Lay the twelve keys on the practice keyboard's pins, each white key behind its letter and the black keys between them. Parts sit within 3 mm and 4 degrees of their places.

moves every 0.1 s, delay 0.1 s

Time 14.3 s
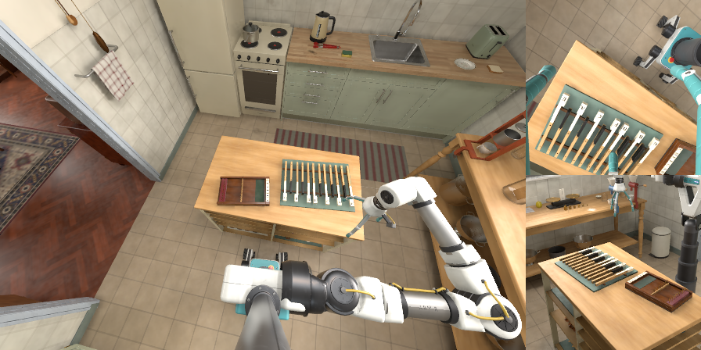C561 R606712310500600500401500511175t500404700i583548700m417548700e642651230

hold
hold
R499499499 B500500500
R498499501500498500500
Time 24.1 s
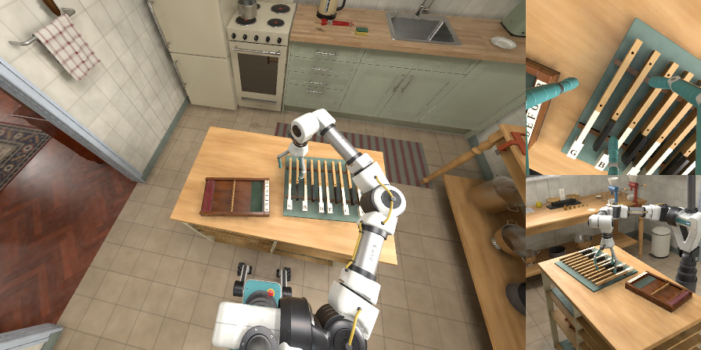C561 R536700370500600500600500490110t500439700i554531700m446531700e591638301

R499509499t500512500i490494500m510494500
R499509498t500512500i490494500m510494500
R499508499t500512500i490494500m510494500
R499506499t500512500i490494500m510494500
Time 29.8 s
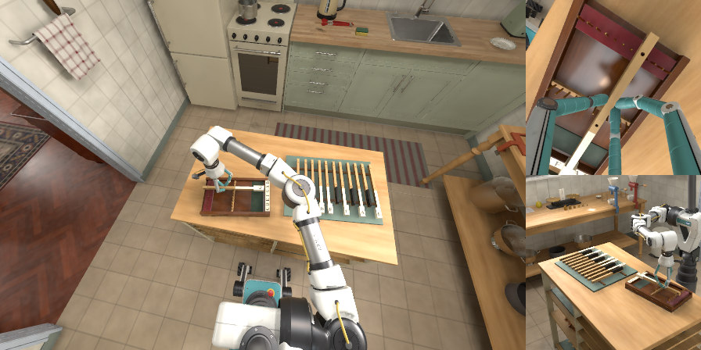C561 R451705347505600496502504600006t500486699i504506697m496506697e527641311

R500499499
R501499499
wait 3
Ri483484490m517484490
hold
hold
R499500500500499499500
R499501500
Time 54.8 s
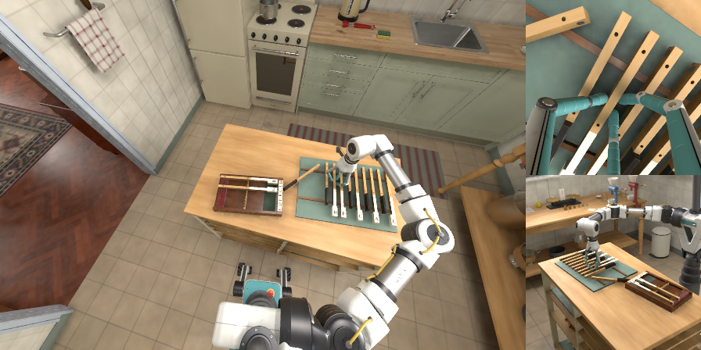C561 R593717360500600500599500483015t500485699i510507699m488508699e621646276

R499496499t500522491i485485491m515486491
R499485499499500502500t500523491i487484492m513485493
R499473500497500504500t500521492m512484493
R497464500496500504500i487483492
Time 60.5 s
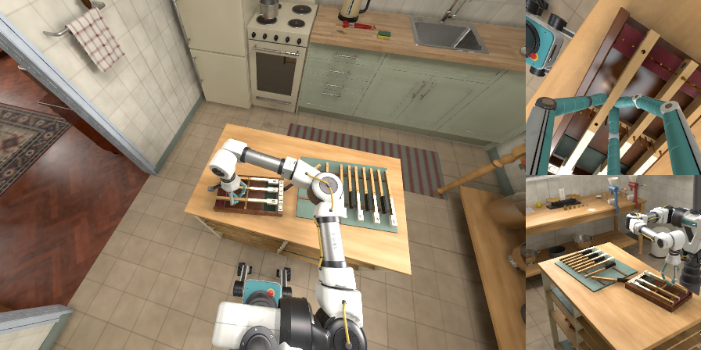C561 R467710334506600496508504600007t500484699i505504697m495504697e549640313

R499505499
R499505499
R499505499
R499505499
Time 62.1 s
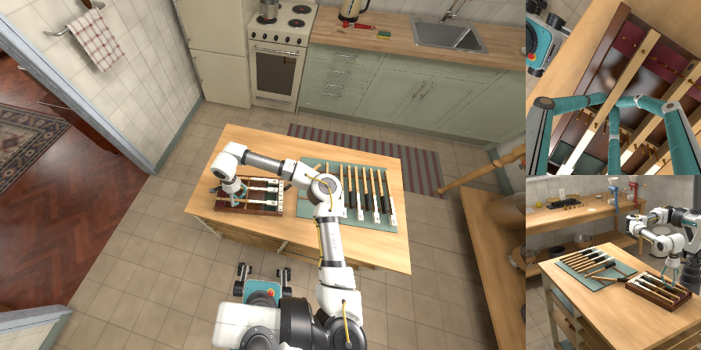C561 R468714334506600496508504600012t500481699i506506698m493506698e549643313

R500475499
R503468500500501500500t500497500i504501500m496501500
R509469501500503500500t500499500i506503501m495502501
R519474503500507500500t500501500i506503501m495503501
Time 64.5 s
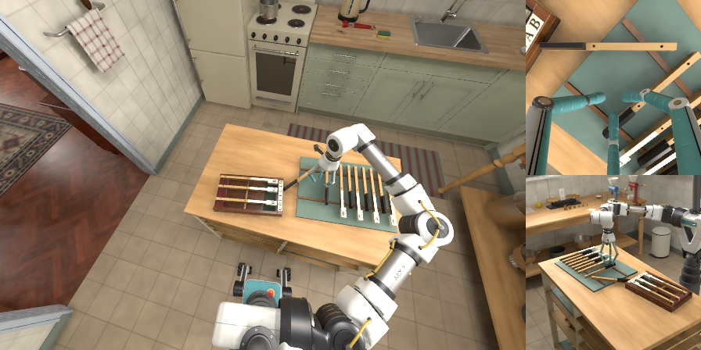C561 R568699353499600499600501505027t500480699i517510700m483510700e617639279

R568501512501515499500
R561504510501510499500
R551508508
R537513506
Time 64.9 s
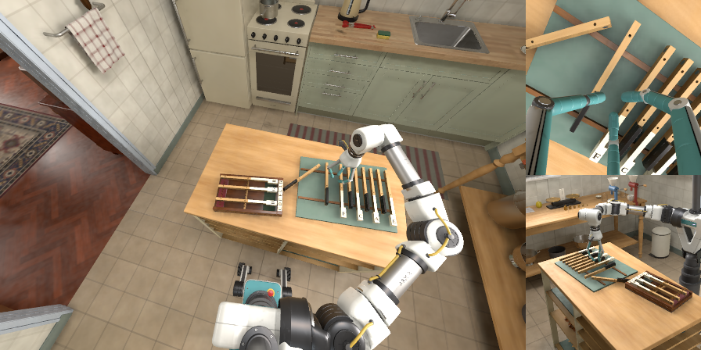C561 R591700357499600500599501485027t500480699i517510700m483510700e622640274

R524516504e503505497
R512514502
R504509500
hold
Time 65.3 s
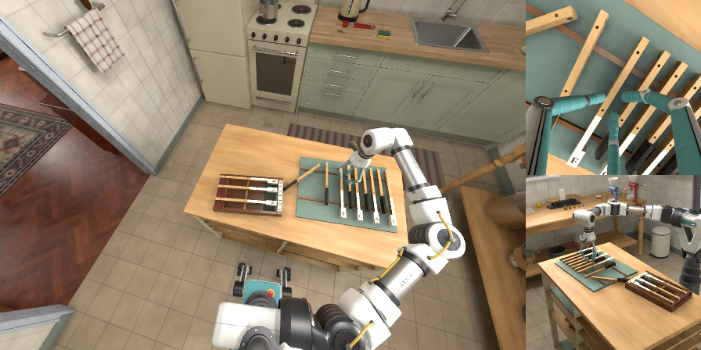C561 R601705359499600500599501483027t500480699i517510700m483510700e623642272

hold
hold
R499499499
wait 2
R499505499
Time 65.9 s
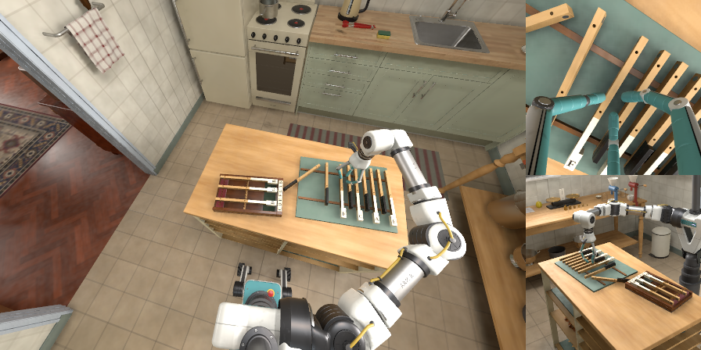C561 R601706359500600500599500483027t500480699i517510700m483510700e623642272

R499512498
R499520498
R499523498
R499521499
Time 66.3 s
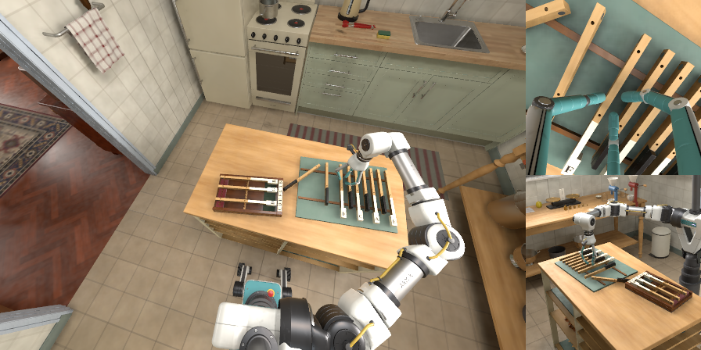C561 R601711359500600500599500483027t500480699i517510700m483510700e623643272

R499517499t500503500i498499500m503498500
R499511499t500505500i496497500m505497500
Rt500505500i496497500
Rt500505500i496497500m505497500
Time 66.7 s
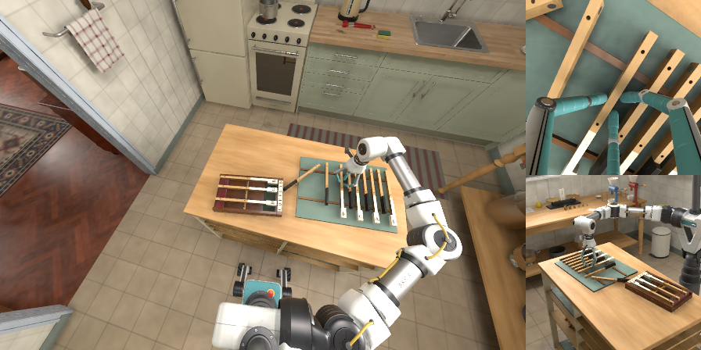C561 R602716359500600500599500483020t500484700i514508700m487508700e624646271

Rt500501499i498499499m502499499
Rt500508497i490494496m510493496
Rt500516494i481488491m519488491
Rt500521492i478485489m522485489
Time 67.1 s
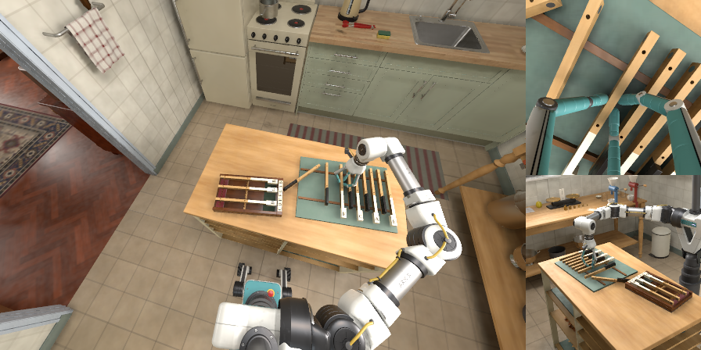C561 R602717358500600500599500483008t500486699i506506697m495506697e624646271

R498496499t500522492i486487493m515486492
R499485499498500501500t500521492i482487491m518486490
R499472500497500503500
R497463500496500504500
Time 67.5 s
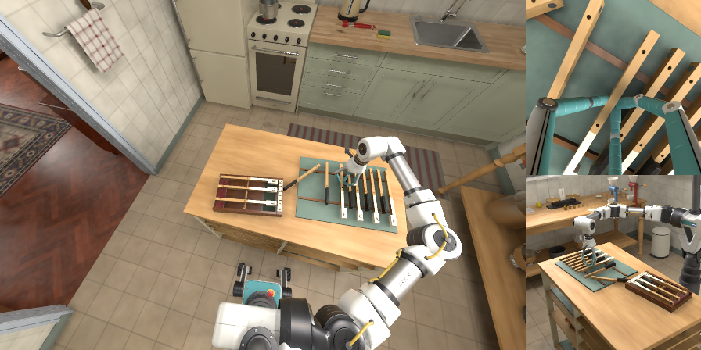C561 R601715358499600499599501483006t500486698i505506696m496506697e624646272

R494462499
R486466498498498502500
R477472497499496501500
R466479496499491500500
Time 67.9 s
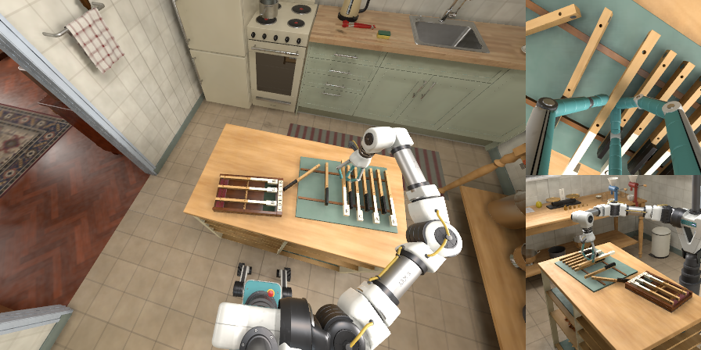C561 R599704358495600496599504484006t500486698i504506696m496506697e622642274

R457485494499486500500
R446490493500479500500
R437494492500474500500e486495515
R430497491500471500500
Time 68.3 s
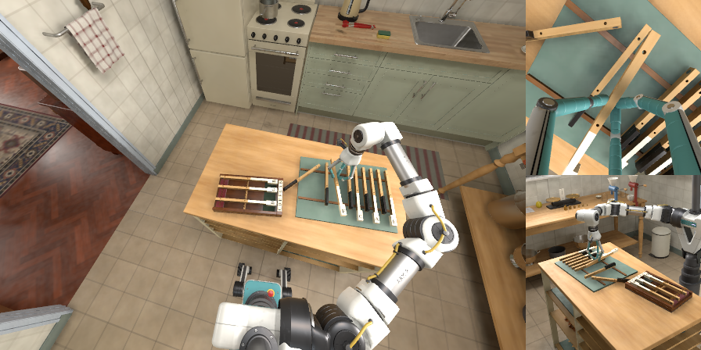C561 R585699357496600495600504501006t500486698i504506696m496506697e619640277

R427498491500469500500
R425499491500469500500
R425499491500468501500
R425499490499468501500
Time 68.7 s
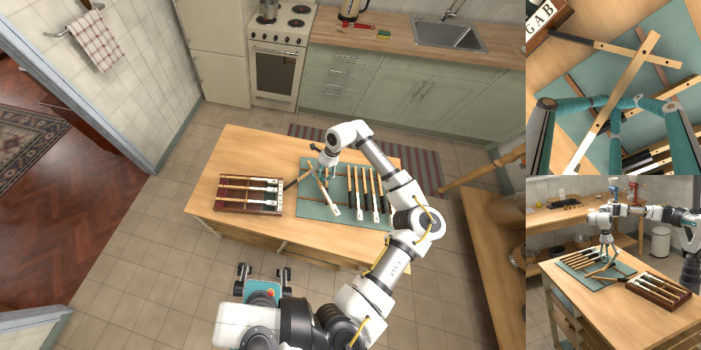C561 R562699355499600494594503535006t500486698i504506696m496506697e613639284

R425498490499468501500
R425498490500468500500e463496528
R425499490500469500500e459494528
R425499490500469500500e457496527
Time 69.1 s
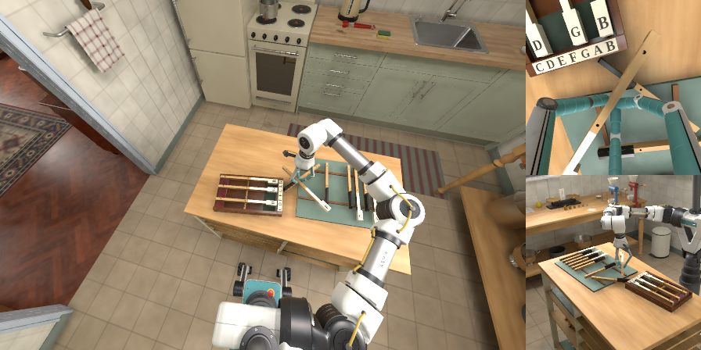C561 R538699352501600493575504566006t500486698i504506696m496506697e602638293

R425499490500469501500
R425499490500468501500
R425498490500468501500
R425499490500469500500
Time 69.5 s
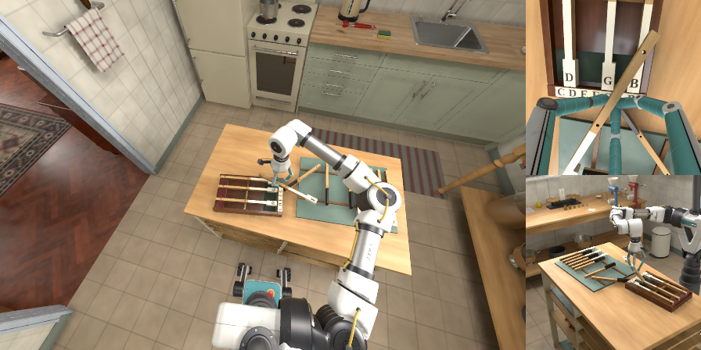C561 R514699348503600494547504588006t500486698i504506696m496506697e587636302

R425499490501471500500
R425499490501476500500
R426499490501481501500
R430502491500488501500
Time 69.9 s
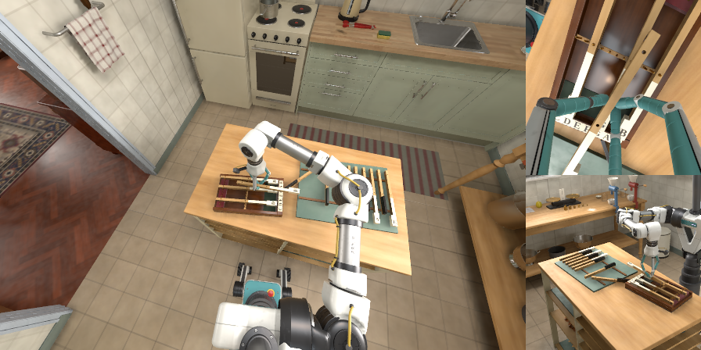C561 R490699346505600495517504598006t500487698i504506696m496506697e568636309

R437506492
R452511493500497500500
R467513495
R482512497
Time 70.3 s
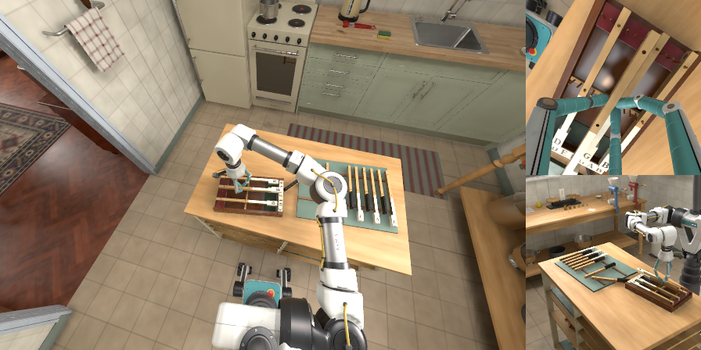C561 R471701344505600495509504600006t500487698i504506696m496506697e551637312

R491508498
hold
hold
hold
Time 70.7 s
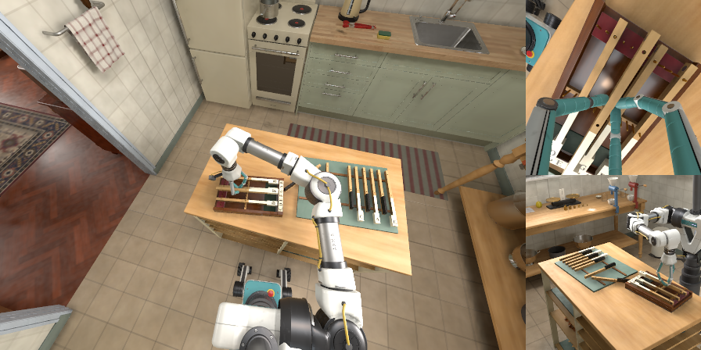C561 R468704343505600495508504600006t500487698i504506696m496506697e547639312

hold
R500501499
R500503500
R500504500500501501500
R500504500
R500505499
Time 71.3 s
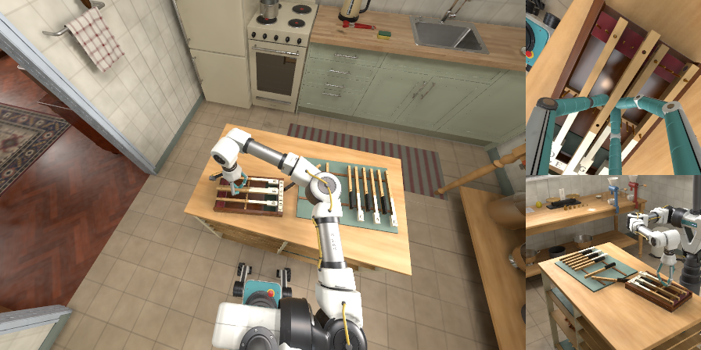C561 R468705343504600495509504600006t500487698i504506696m496506697e547639312

R499505499500500500500
R499506498
R499506498
R499506498
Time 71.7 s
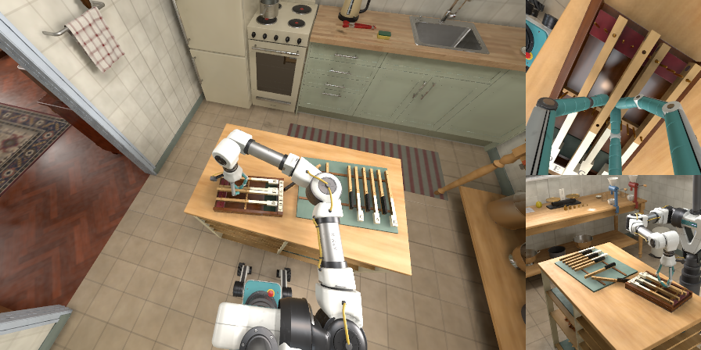C561 R468707343504600495509504599006t500487698i504506696m496506697e548640312

R499505498
R499505498
R499505499
R499505499
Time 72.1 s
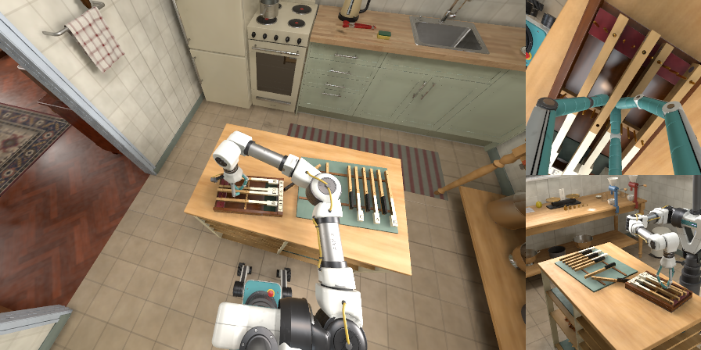C561 R468709343504600495509504599006t500487698i504506696m496506697e548641312

R499505499
R499505499
R499505500
R499505500
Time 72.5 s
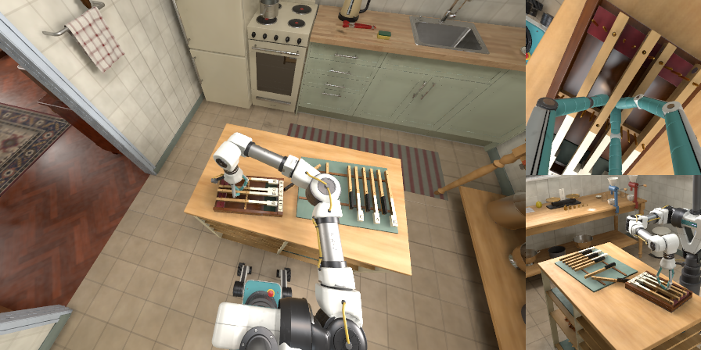C561 R468711343504600495509504599006t500487698i504506696m496506697e548643312

R499505500
R499504499
hold
hold
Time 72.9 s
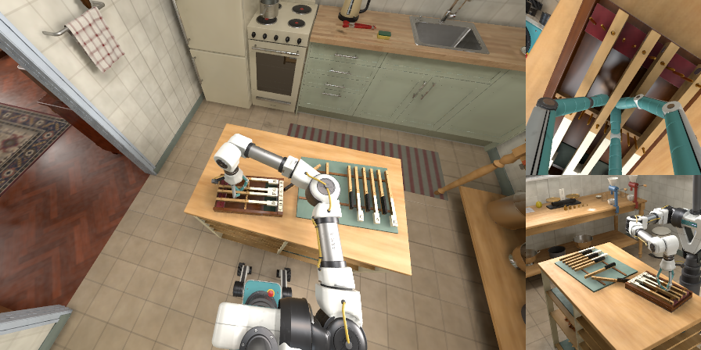C561 R468713343504600495509504599006t500487698i504506696m496506697e548644313

hold
R499500499t500515495i487490494m514489493
Rt500505498i495496498m505496498
Rt500499500i501500500m499500500
R499499499t500499500i501501500m499501500
R499498499t500499500i502501500m499501500
R499495499t500501500i501500500m500500499
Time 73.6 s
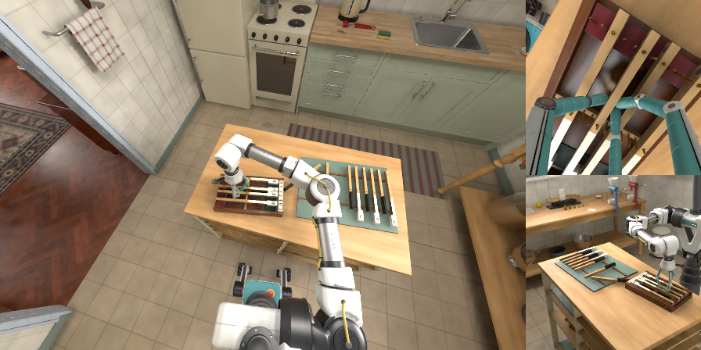C561 R468714343504600495509504600010t500484699i505507697m495507697e548644313

R499486499t500498500i503501500m498501500
R499476499i503501500m498501500
R502469499t500497499i503502500m497501500e499483498
R506469500500502500500t500498500i504502501m494502501e504481497
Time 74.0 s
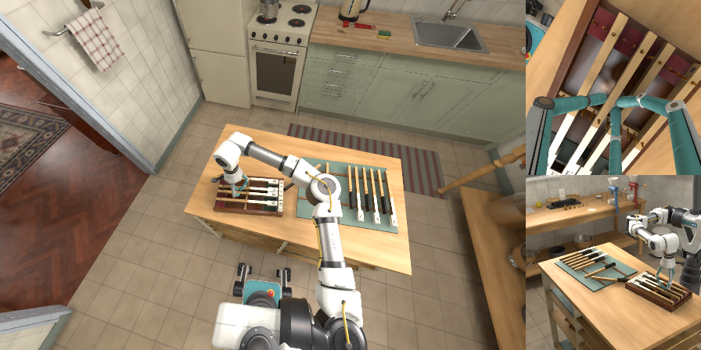C561 R468709343504600495509504600014t500482699i508508697m493508697e548642312

R516473501500505500500t500499501i506501502m493502502e514485497
R527478502500508500500i506501502m493501502
R542485502500513500500
R554490503500517500500t500499500i503500501
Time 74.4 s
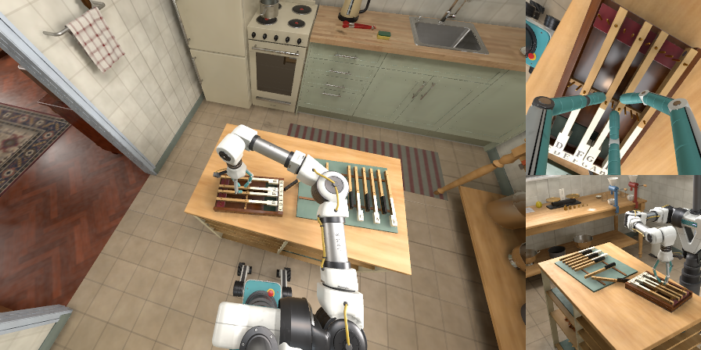C561 R474701344503600495515504599024t500481699i515510699m485510699e552637312

R563495504501521500500i502500501m498500500
R567497504501523500500
R569498504501525500500
R569499504500525500500
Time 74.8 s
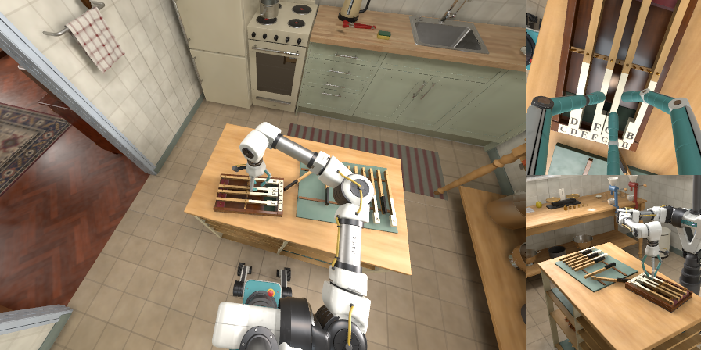C561 R495699346502600496537503593027t500480699i517510700m483510699e570636309

R570499505500526500500
R570499505501526499500
R570499505501526499500e551501473
R569499504501526499500e549501471
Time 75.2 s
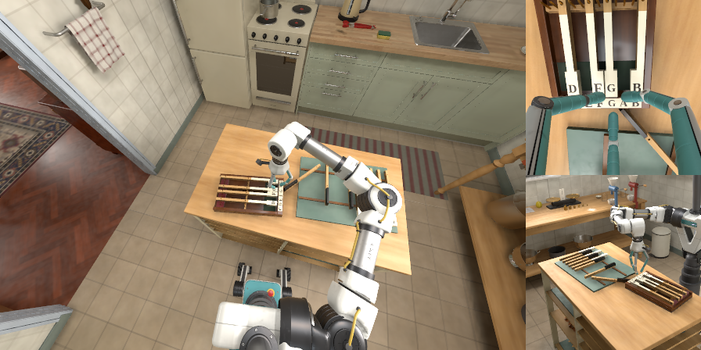C561 R517699348500600496563503578027t500480699i517510700m483510699e589637302

R569499504501526500500e546501470
R569499504501526500500
R570499504501525499500
R570498504501525499500
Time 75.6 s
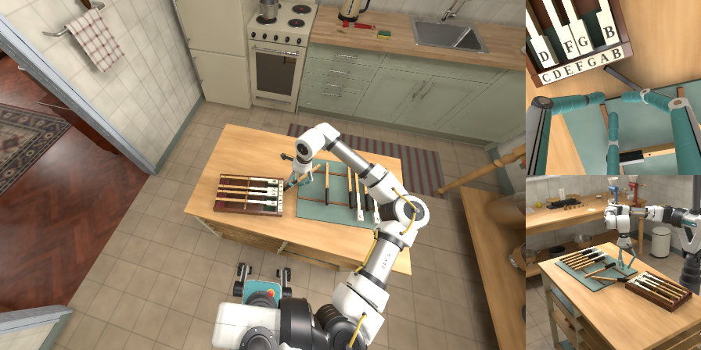C561 R540699349499600498583502556027t500480699i517510700m483510699e604637292

R569498504501525499500
R569498504501526499500
R569499505501526499500
R570499505501526499500
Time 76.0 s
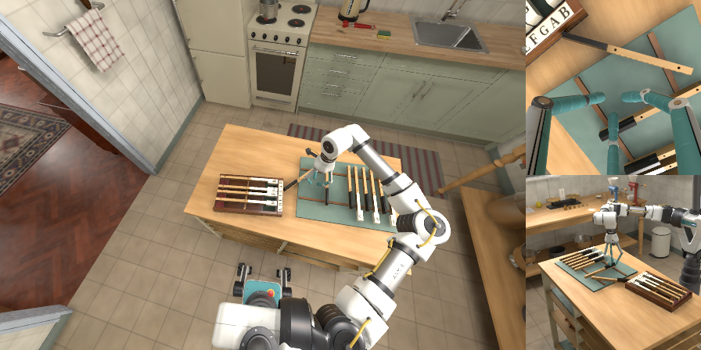C561 R563699351499600499595502530027t500480699i517510700m483510699e615639282

R569499504500525499500e520501475
R569498504500525499500
R569498504501522499500
R569499504501519498500
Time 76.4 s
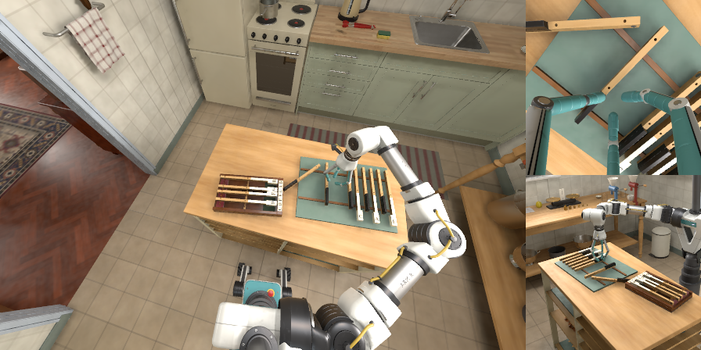C561 R586699353499600499600501502027t500480699i517510700m483510699e622640273

R568500504501515499500
R565501504500511499500
R558504504500507499500
R548508503
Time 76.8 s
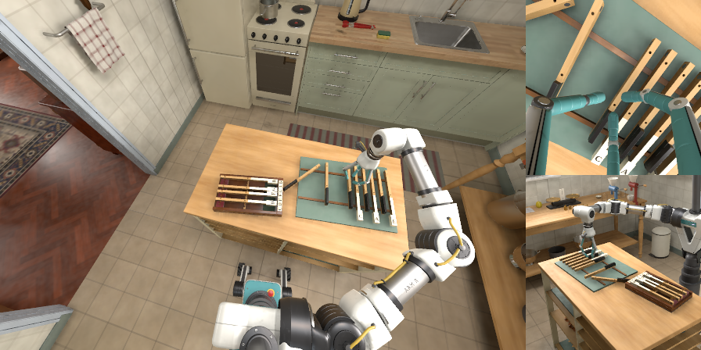C561 R608700355499600500599501485027t500480699i517510700m483510699e626641268

R534513502
R522515501
R511513500
R504509499
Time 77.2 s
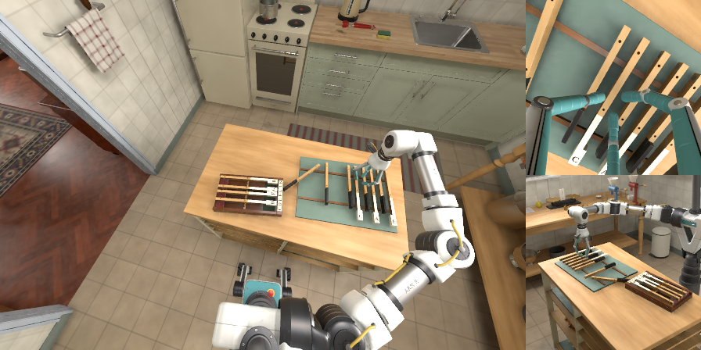C561 R620704356500600500599500483027t500480699i517510700m483510699e626642267

R500504499
hold
hold
hold
hold
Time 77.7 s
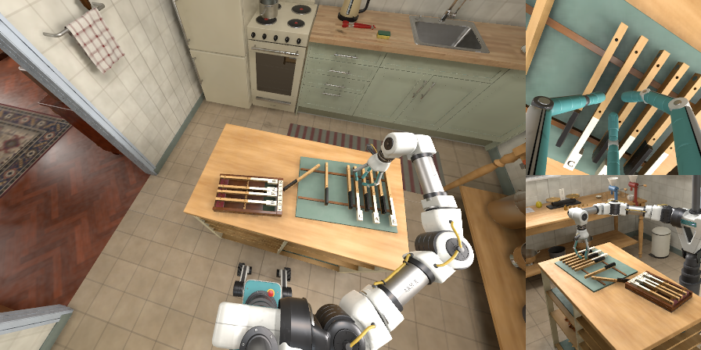C561 R621706356500600500599500483027t500480699i517510700m483510699e627643266

hold
R498497499
hold
hold
R498498499
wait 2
R499505499
R499512498
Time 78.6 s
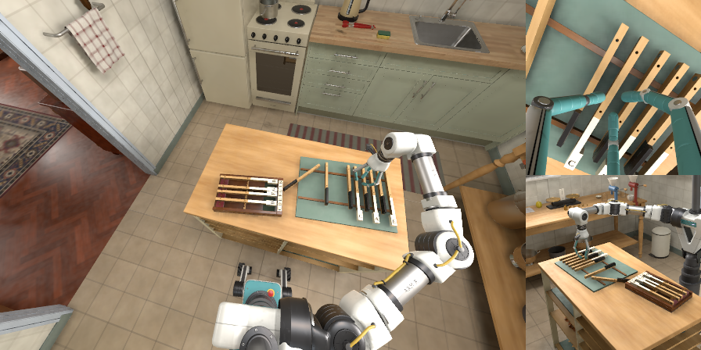C561 R620706356500600500599500483027t500480699i517510700m483510699e627643267

R499520498
R499524498
R499523499
R499519499t500502500i497498500m502499500
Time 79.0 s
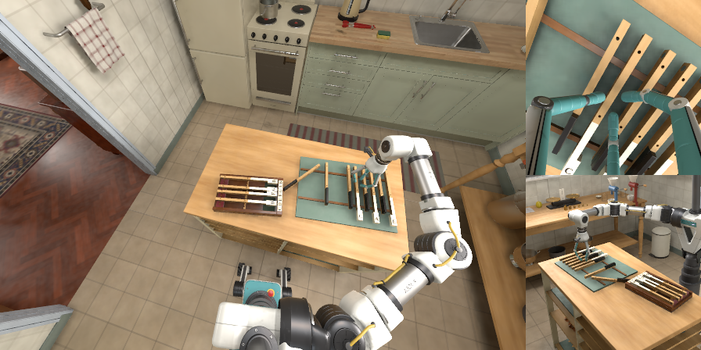C561 R620712356500600500599500483027t500480699i517510700m483510699e627646266

R499511499t500504500i495497500m504498500
Rt500504500
Rt500504500i495497500m504498500
Rt500499500m504498500
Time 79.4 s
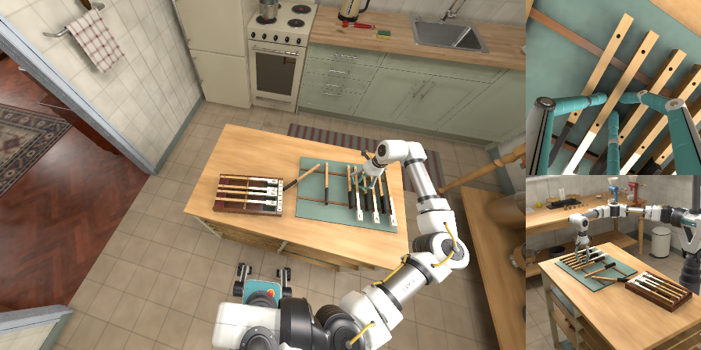C561 R620717355500600500599500483020t500483699i513508700m486508699e627648266

Rt500499500
Rt500508498i491494496m507495497
Rt500517495i483489492m515491493
R499496499t500522492i477486488m522487489
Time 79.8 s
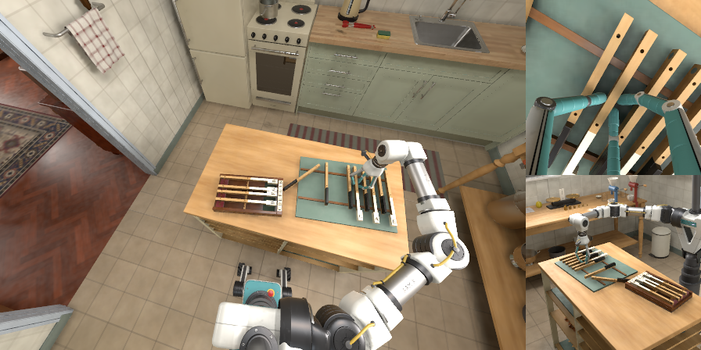C561 R620717356500600500599500483013t500483700i509506699m490506699e627648266

R499485499499500502500t500521491i483485490m517487491e497494504
R499472500497500504500t500522492i483484491m516486492
R497463499497500504500i484483491m516485492
R494462499497499503500
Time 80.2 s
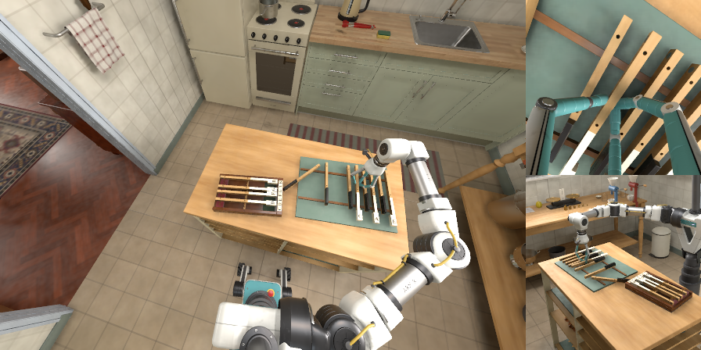C561 R620713355498600499599502483007t500486698i503506697m495506697e627646266

R487466497
R479472495499497501500
R467479493499494500500i485482491m515484492
R458484491500489500500
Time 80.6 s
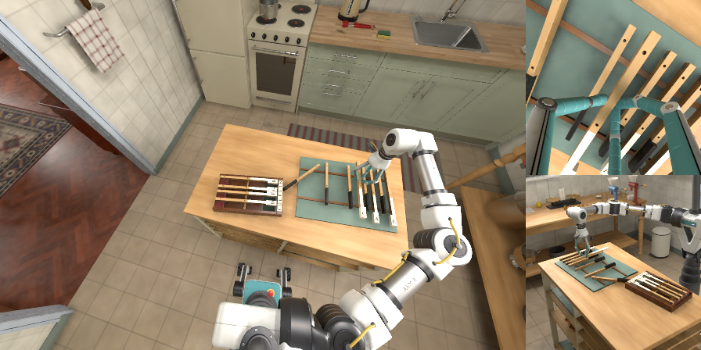C561 R617703355495600496599504484006t500486699i504506697m495506697e625642268

R447489489500484500500
R439493487500480500500
R432497486500477500500i486481491m513484492e494498509
R428499486499475500500e491498512
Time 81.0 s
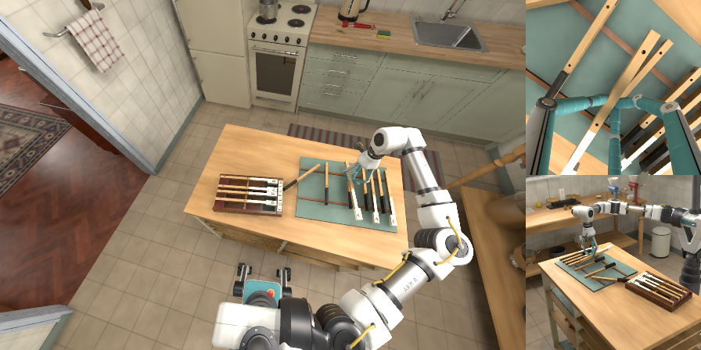C561 R602699352496600496600504500006t500485699i504505697m495505697e625641269

R427499486499474501500e489498515
R426498485499473501500
R427499485499473501500
R426498485500473500500t500523491i487481492m512484492
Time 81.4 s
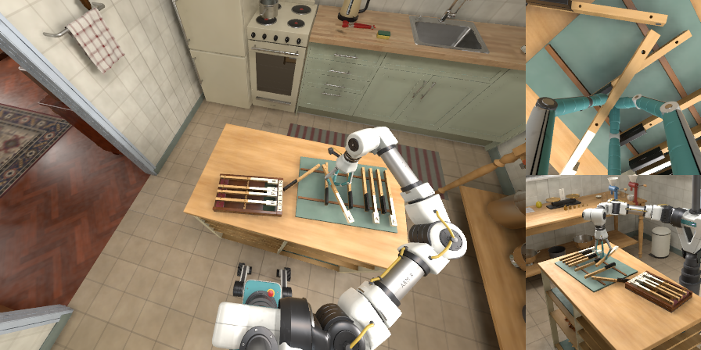C561 R579699348498600494596504528006t500485699i504505697m495505697e621640274

R426499485500473500500
R426498485500473501500
R426499485500473501500i489481492e471495528
R427499485500473501500e468495529
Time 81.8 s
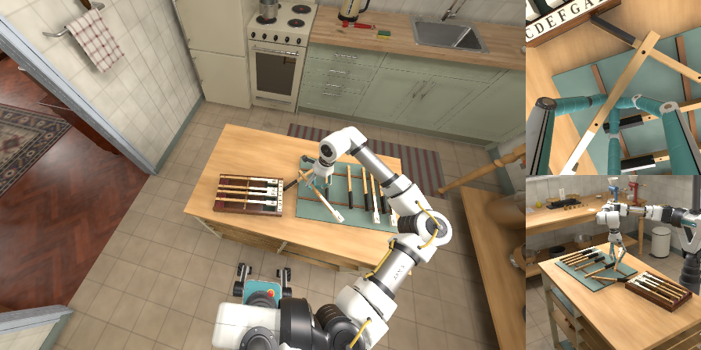C561 R555699343500600494583503556006t500485699i504505698m495504697e614639282

R427499485500473500500
R426499484500473500500m511484493
R426499485499473500500
R426499485499473500500t500524491i490481492
